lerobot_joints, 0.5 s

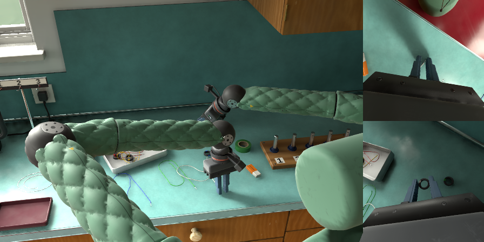R joints 88 34 -92 91 -101 45 14, 952 -18 63, 46 49 -74, 73 -69 -1, 28. L joints 102 31 -108 117 102 -75 90, 618 9 15, -14 -2 -99, -14 99 0, 14. Torso joints 630. Camera -200 372 889, 80 -22 -56, -28 -96 -2
{"right_j1.pos": 88.2, "right_j2.pos": 34.2, "right_j3.pos": -92.1, "right_j4.pos": 90.8, "right_j5.pos": -101.3, "right_j6.pos": 44.8, "right_j7.pos": 14.3, "right_grip.pos": 25, "left_j1.pos": 101.9, "left_j2.pos": 30.6, "left_j3.pos": -108.3, "left_j4.pos": 116.5, "left_j5.pos": 101.7, "left_j6.pos": -74.7, "left_j7.pos": 89.5, "left_grip.pos": 13, "t1.pos": 629.8}

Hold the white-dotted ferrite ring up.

{"right_j1.pos": 89.0, "right_j2.pos": 34.5, "right_j3.pos": -91.5, "right_j4.pos": 91.2, "right_j5.pos": -100.4, "right_j6.pos": 45.9, "right_j7.pos": 14.0, "right_grip.pos": 1, "left_j1.pos": 104.2, "left_j2.pos": 31.2, "left_j3.pos": -106.9, "left_j4.pos": 116.5, "left_j5.pos": 102.9, "left_j6.pos": -76.4, "left_j7.pos": 89.9, "left_grip.pos": 13, "t1.pos": 630.1}
